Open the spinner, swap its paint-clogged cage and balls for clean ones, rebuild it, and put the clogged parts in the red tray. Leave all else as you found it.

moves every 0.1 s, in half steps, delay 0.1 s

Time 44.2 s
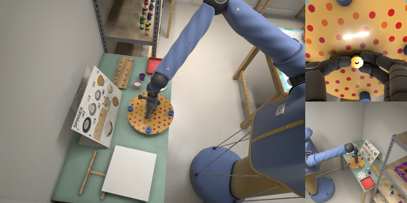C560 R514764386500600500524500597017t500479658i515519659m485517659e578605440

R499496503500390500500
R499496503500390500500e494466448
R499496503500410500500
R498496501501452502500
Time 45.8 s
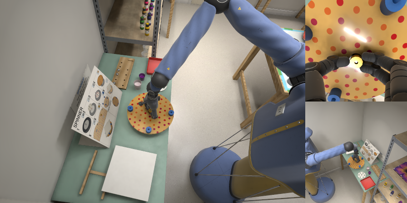C560 R514764386500600500474500597028t500472659i515524660m485522659e578604439

R500498496500606500500t500499500m500504501
R500498496500604500500
R499498498500606500500
R502498499500606500500
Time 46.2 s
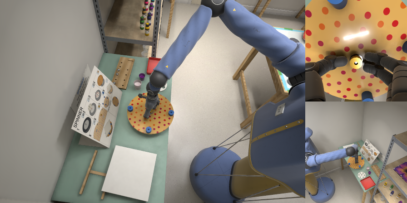C560 R513764386500600500548500588037t500469659i515528660m485528660e579614448

R500498500500606500500t500501500e499546522
R501498497500604500500
R501498497500604500500
R502500499500606500500e502540519
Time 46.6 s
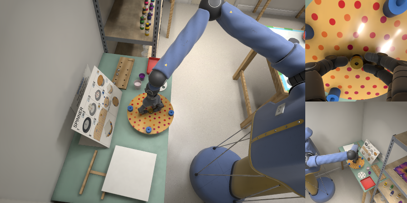C560 R513764387500600500595500530036t500470659i515528660m485528660e580623454

R502498499500604500500
R502498499500600500500
R502498499500592500500e501532511
R501498497500588500500e499514503
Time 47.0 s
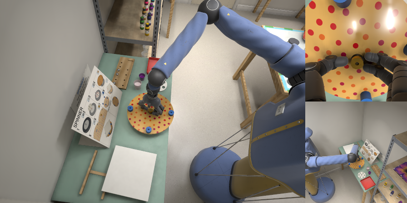C560 R514764387500600500590500457036t500470659i515528660m485528660e581631459

R501496497500592500500
R503498497500596500500
R504500498500600500500e500540509
R502498499500600500500
